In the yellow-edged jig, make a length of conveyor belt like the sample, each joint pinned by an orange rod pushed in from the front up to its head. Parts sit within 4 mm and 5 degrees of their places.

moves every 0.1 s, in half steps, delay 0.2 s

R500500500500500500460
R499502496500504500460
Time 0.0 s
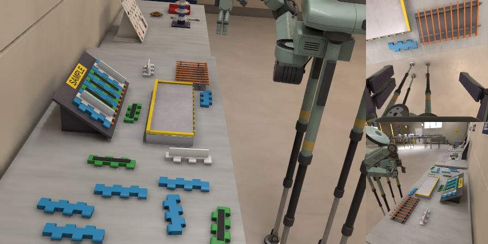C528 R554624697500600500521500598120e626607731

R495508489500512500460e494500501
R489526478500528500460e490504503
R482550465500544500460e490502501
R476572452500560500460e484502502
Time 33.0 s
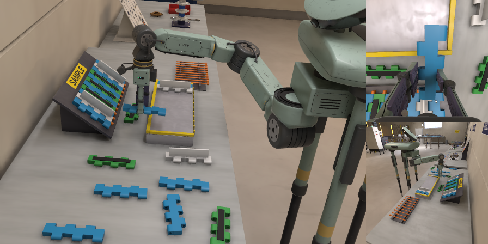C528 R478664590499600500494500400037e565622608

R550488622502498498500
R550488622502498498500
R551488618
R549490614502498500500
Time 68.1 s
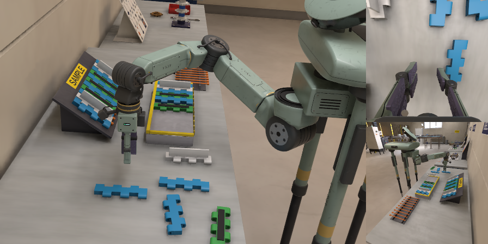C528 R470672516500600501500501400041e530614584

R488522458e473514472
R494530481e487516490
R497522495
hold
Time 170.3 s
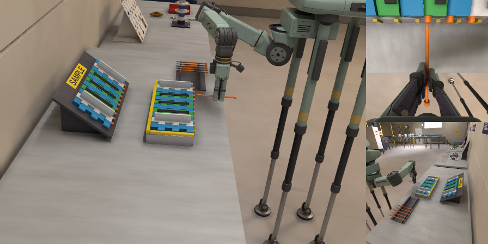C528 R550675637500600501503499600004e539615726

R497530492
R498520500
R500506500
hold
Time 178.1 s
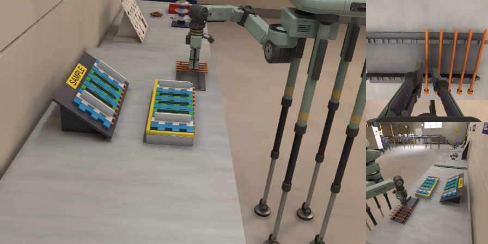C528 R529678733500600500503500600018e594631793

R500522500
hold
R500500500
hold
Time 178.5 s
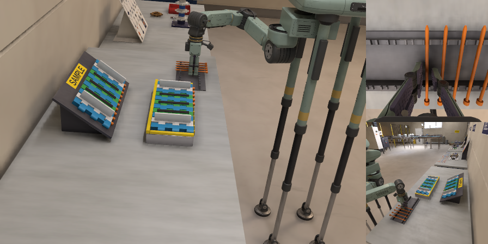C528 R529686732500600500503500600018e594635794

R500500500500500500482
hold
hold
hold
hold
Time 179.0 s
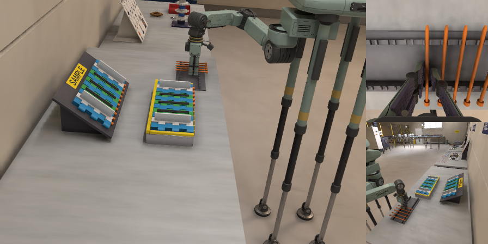C528 R529686732500600500503500600011e594635794

hold
hold
hold
R500482500
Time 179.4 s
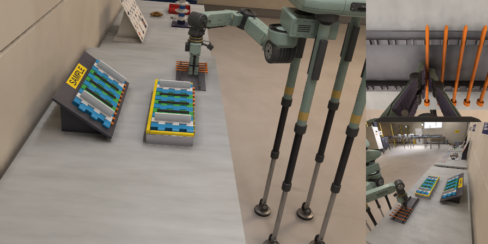C528 R529686732500600500503500600004e594635794

R500462500500500502500
R500446498
R503442494
R509456479
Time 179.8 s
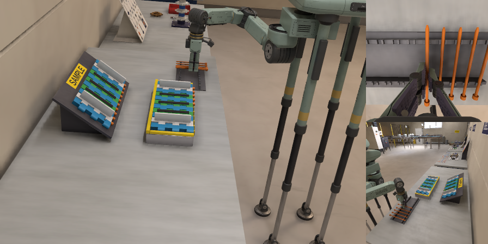C528 R529680732499600500503500600004e595633794

R518474460
R529492437
R538500416
R546504397
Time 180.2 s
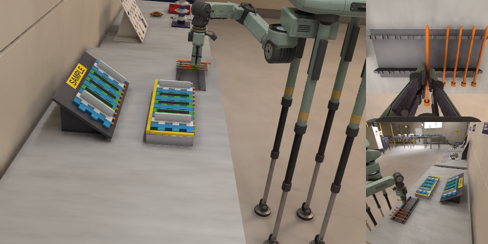C528 R532672726499600500503500600004e593628792

R552504384
R553504378e428460450
R551504378e422456437
R543504377e415460424
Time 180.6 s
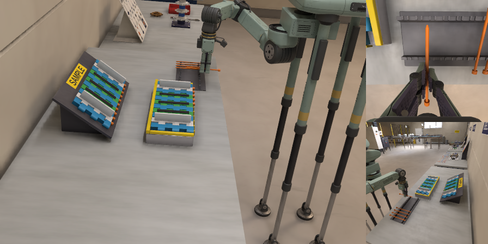C528 R542673704499600501503499600004e583623786

R531504375e401484410
R520504369e391502392
R508506370e401504384
R502506369e408518375
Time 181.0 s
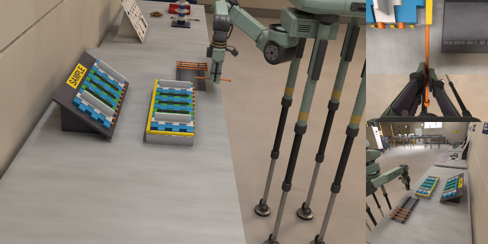C528 R550674677499600501503499600004e564614769

R498504368498500500500e423518370
R496504366
R495504370
R496504378
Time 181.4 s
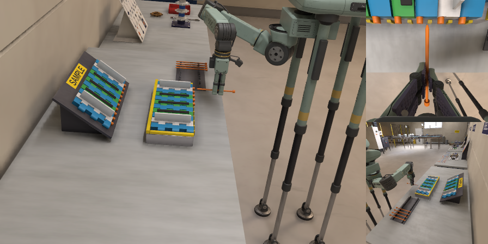C528 R550675650500600501503499600004e544617742

R496504397
R494508423
R495516449
R497526475
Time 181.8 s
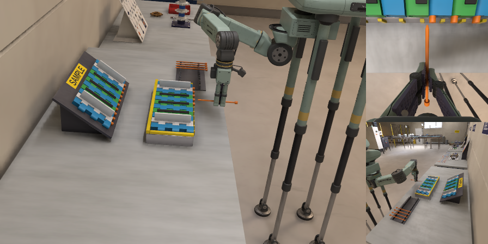C528 R550676626500600501503499600004e537616717

R499530492
R498522500
hold
R500500500
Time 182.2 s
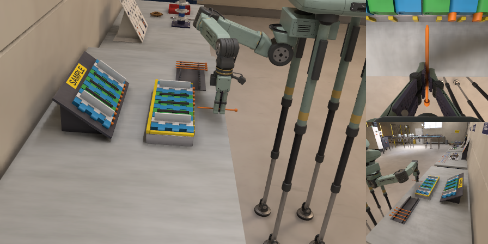C528 R549681621500600500503500600004e536618710

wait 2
R492500499
R484500500
R478500501
R474500500
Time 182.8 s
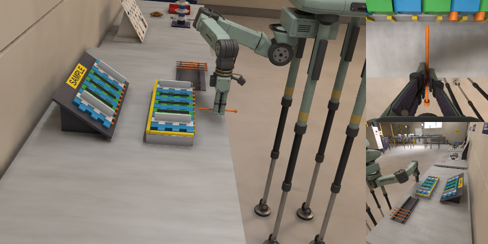C528 R549681621500600500503500600004e536618710

R470500500
R466500501
R457500502
R455500502
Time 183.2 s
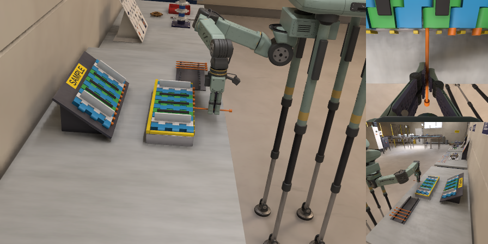C528 R543681621500600500503500600004e536619711

R458500500
R466500501
R480500501
hold
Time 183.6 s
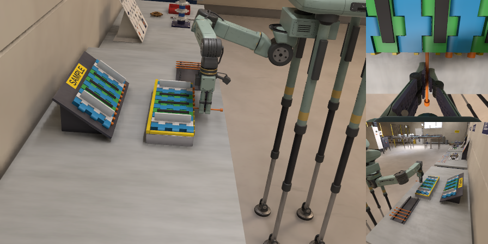C528 R534681621500600500503500600004e535621712

hold
hold
hold
R500498500500500500512
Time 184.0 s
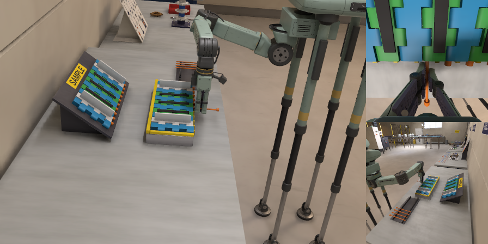C528 R532681621500600500503500600004e535621712

hold
hold
hold
hold
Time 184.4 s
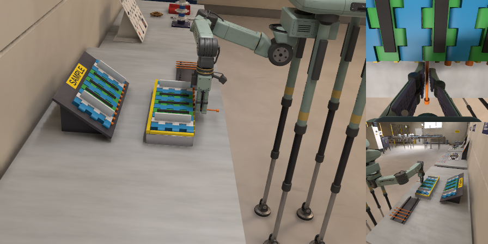C528 R532681621500600500503500600012e535621712

hold
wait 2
R526500500
R557500498
R583500497
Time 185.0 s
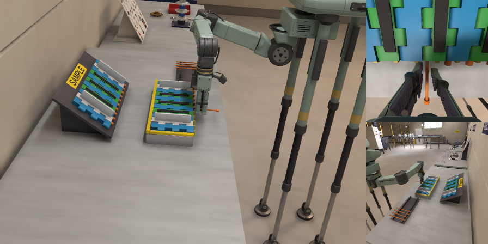C528 R532681621500600500503500600018e535621712

R595500497
R585500497
R569500499
R542500502
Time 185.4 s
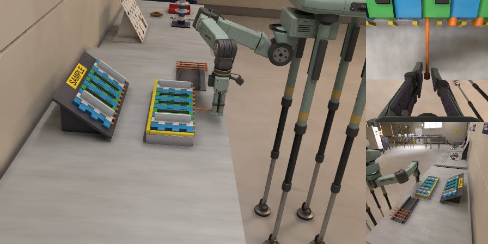C528 R550681621499600500503500600018e536619711

R519500507
R500500516
R487500522
R463500517
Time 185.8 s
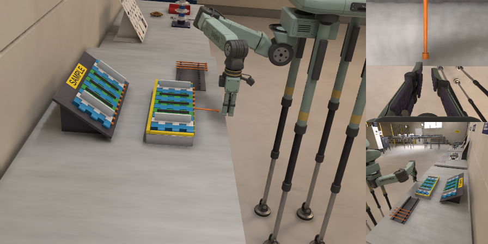C528 R558681622499600500503500600018e536617709

R442500508
R429502503
R423502502
R427500502
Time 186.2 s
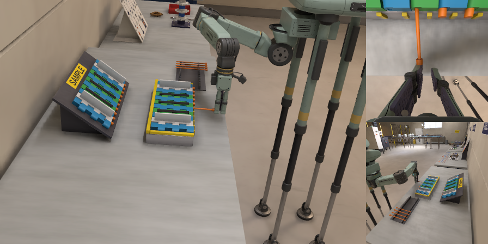C528 R549681625500600500503500600018e536619714

R437500502
R458500500
R474500500
R488500500
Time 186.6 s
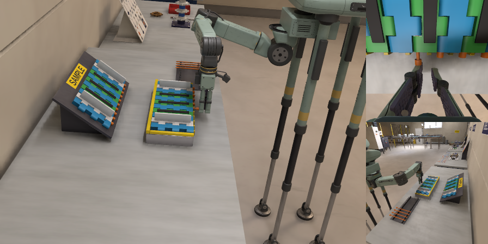C528 R534681625500600500503500600018e536621715

hold
hold
R504482501
R508464501
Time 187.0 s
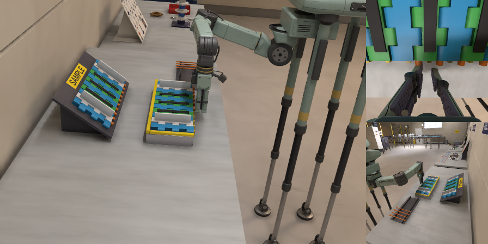C528 R532681625500600500503500600018e535621715

R509454507
R508454517
R503472541
R499490564
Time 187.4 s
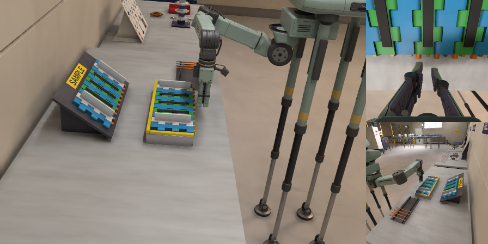C528 R533674626500600500503500600018e536618716

R496500590
R495500610e528500607
R496500623e539504616
R494502630e548510620
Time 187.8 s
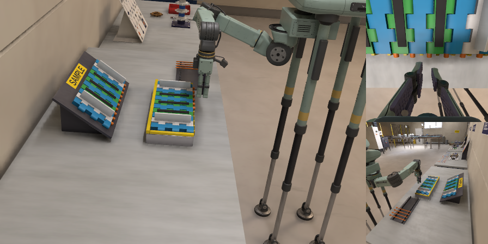C528 R533671642499600500503500600018e539617729

R494502630
R494502630
R494502632
R494502634
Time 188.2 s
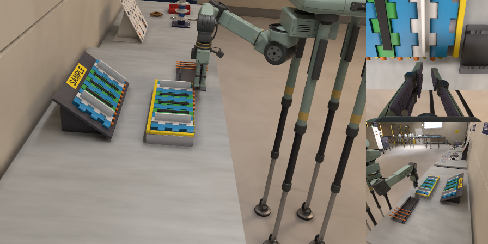C528 R532671669499600499503501600018e549619755

R494502632
R492502630e591518577
R492502632e605496571
R494500632e605494559
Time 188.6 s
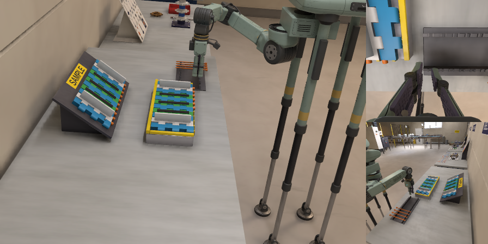C528 R531672697499600499503501600018e566625777

R495500626e591510547
R494502618e584502536
R495506596e572484522
R496510574e551490513
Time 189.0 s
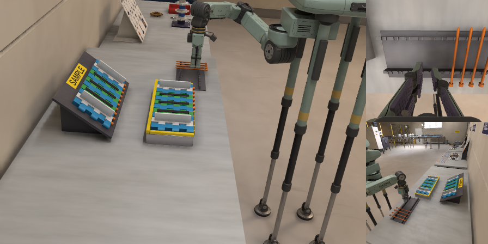C528 R530672725500600499503501600018e588627790

R498520546
R497530520
R499522506
hold
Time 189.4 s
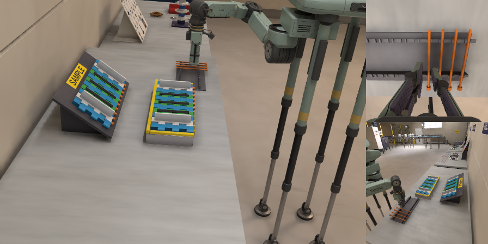C528 R529675739500600500503500600018e600626794

hold
R500500500
R500504500
R500516502
R500532502
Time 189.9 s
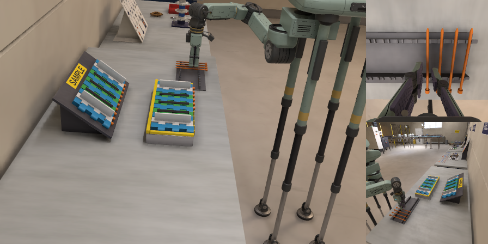C528 R529677739500600500503500600018e600627794

R500540502
R500538500
R500522500
R500508500
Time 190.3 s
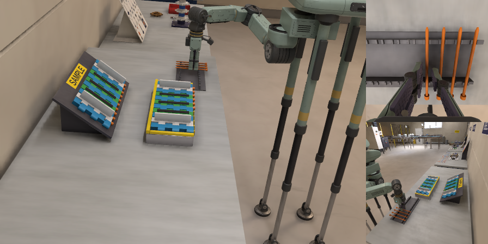C528 R529683740500600500503500600018e600630795

hold
hold
R500500500500500500482
hold
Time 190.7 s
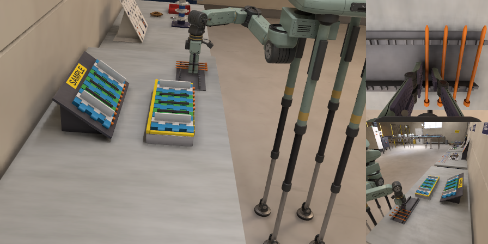C528 R529686740500600500503500600018e600632795

hold
hold
hold
hold
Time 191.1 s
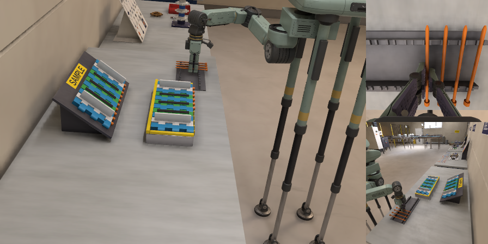C528 R529686740500600500503500600005e600632795

hold
hold
R500482500
R500462500
R500446498
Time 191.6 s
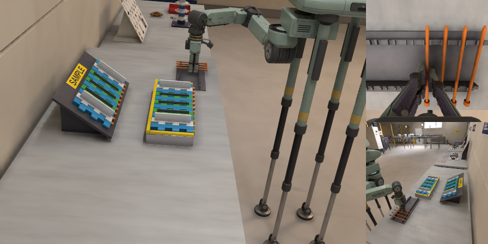C528 R529686740500600500503500600004e600632795

R503442494
R509454479
R516474458
R526492431
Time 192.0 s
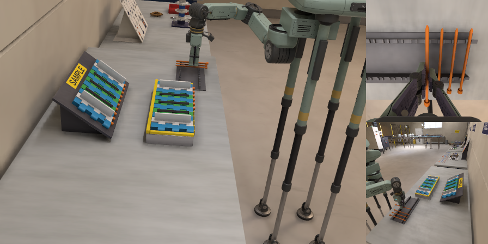C528 R529676739500600500503500600004e600627794

R534500410
R541502392e453472475
R546504383e442466468
R547504379e431466458
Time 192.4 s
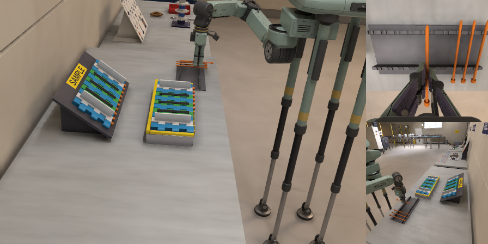C528 R535672726500600501503499600004e595623791

R547504375e420470449
R543504375e399496438
R535504374e393496423
R526504368e384504404
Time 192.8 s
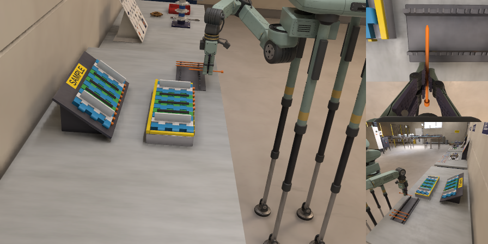C528 R544673700500600501503499600004e580615782

R516504369e391504392
R506504368e399510379
R498504368e410520373
R496502368e429512369
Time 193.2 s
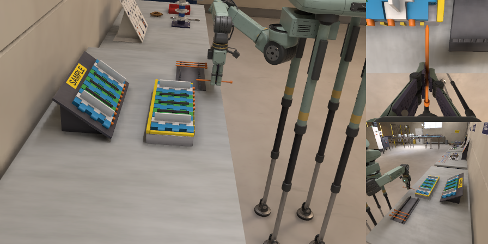C528 R550674672500600501503499600004e556615762

R496504366
R496504364
R495504370
R494502378
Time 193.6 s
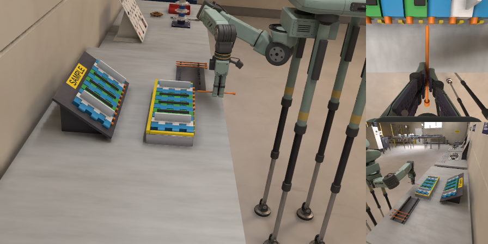C528 R550675644500600501503499600004e541616733

R494504394
R494508425
R495514447
R496526473
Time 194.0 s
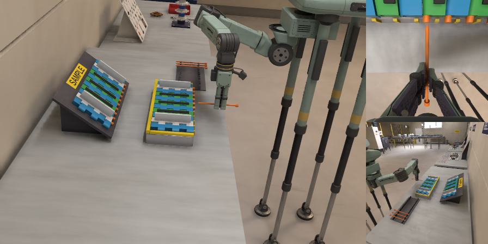C528 R549675619500600501503499600004e537616708

R497530492
R498520500
hold
R500502500
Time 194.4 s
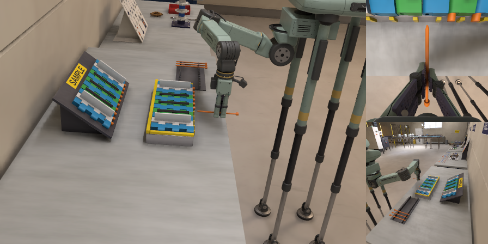C528 R549680611500600500503500600004e536619701

hold
R500500500
hold
R496498501
